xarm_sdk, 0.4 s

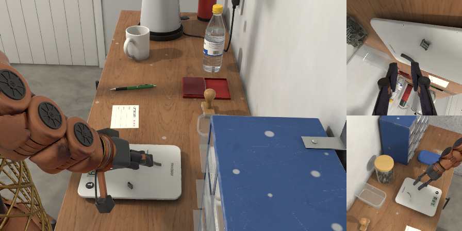R 522 267 69, -4 74 -67, -76 -46 -46, 24. Camera 975 -112 628, -56 58 -59, 70 71 3
arm.set_servo_cartesian([521.8, 266.5, 69.0, -145.2, 35.7, -36.8])
arm.set_gripper_position(215)

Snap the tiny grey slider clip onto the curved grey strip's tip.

arm.set_servo_cartesian([520.4, 278.1, 71.6, -148.7, 22.5, -27.9])
